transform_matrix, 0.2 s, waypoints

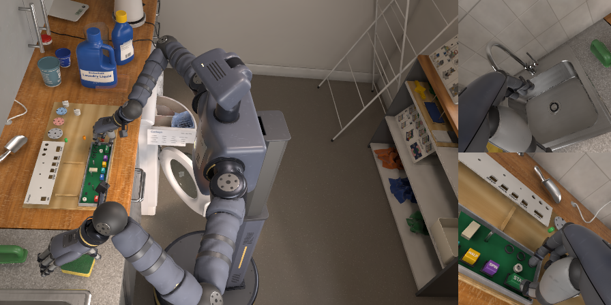R 449 -276 67, 7 -2 -100, 99 -15 7, 13, tips 15 26 125, 15 64 126, 7 44 72, -9 40 64, -22 39 58. L 489 388 402, 0 0 -100, -100 0 0, 96, tips 15 12 123, 21 -106 124, 4 -106 125, -13 -107 122, -28 -104 102. Base. Camera 323 920 1431, -21 -62 -76, -98 17 13
right matrix: 0.149 0.987 0.068 0.449 0.989 -0.148 -0.020 -0.276 -0.009 0.070 -0.998 0.067; gripper: 0.013; thumb: 0.015 0.026 0.125; index: 0.015 0.064 0.126; middle: 0.007 0.044 0.072; ring: -0.009 0.040 0.064; little: -0.022 0.039 0.058
left matrix: 0.001 -1.000 0.000 0.489 -1.000 -0.001 -0.001 0.388 0.001 0.000 -1.000 0.402; gripper: 0.096; thumb: 0.015 0.012 0.123; index: 0.021 -0.106 0.124; middle: 0.004 -0.106 0.125; ring: -0.013 -0.107 0.122; little: -0.028 -0.104 0.102
base: 0.000 0.000 0.000

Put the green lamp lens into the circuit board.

right matrix: 0.150 0.987 0.048 0.487 0.989 -0.150 -0.011 -0.294 -0.003 0.049 -0.999 0.073; gripper: 0.010; thumb: 0.015 0.029 0.125; index: 0.015 0.065 0.125; middle: 0.007 0.044 0.074; ring: -0.010 0.040 0.065; little: -0.021 0.039 0.060
left matrix: 0.001 -1.000 -0.001 0.489 -1.000 -0.001 -0.001 0.388 0.001 0.001 -1.000 0.402
